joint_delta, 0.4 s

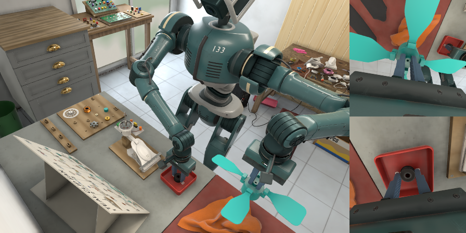R joints 80 -17 -113 64 -90 68 -98, 389 154 828, 0 1 -100, 2 -100 -1, 33. L joints 119 80 -108 107 -82 99 -152, 387 414 1076, 0 -1 -100, 2 -100 1, 13. Torso joints 430. Base. Camera 821 459 1615, -58 -47 -67, -68 73 7

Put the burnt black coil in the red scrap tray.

R500500500500500499500517 L500500500500500500500487 B500500500
